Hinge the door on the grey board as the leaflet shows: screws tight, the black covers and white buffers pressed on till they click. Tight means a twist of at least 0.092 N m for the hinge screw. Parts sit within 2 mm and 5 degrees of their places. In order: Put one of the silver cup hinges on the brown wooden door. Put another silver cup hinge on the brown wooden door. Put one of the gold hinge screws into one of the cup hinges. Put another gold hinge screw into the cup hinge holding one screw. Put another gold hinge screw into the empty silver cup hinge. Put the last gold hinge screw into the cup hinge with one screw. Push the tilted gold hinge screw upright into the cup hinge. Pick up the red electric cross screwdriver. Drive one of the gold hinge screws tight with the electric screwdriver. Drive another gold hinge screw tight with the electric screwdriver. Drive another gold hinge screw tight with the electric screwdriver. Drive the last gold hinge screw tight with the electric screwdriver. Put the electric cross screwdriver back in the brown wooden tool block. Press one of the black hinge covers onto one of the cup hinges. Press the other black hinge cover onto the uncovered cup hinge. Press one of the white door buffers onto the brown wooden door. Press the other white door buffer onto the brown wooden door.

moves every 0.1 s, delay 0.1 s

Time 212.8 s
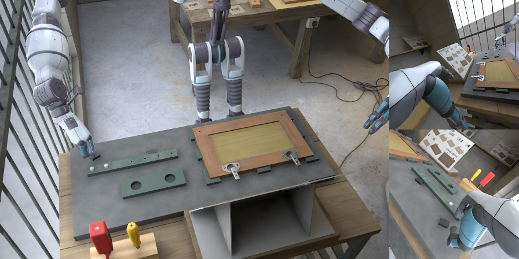C547 R401758458505600493560491421014t524534633i526583635m508554593e366659582 L657726468458590493559533574119t521514652i530370654m506370654e690703599

R500501499
hold
hold
hold
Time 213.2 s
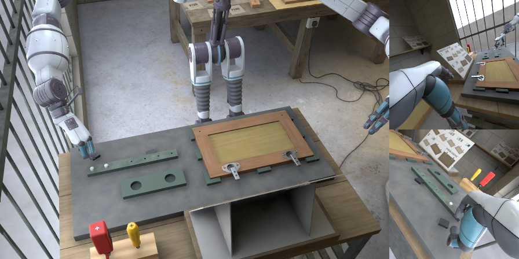C547 R401758457505600493560491421014t524534633i526583635m508554593e366659581 L657726469458590493559533574119t521514652i530370654m506370654e691703599

R505504502
R510509504
R512512505e501495495
R511512505e501494494
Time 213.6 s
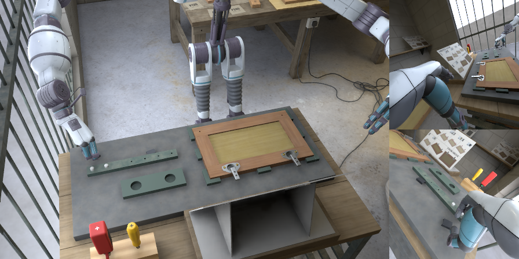C547 R405762459505600493560491421014t524534633i526583635m508554593e366658580 L657726468458590493559533573119t521514652i530370654m506370654e690702599

R508511503
R503512502
R501510500
R500508499
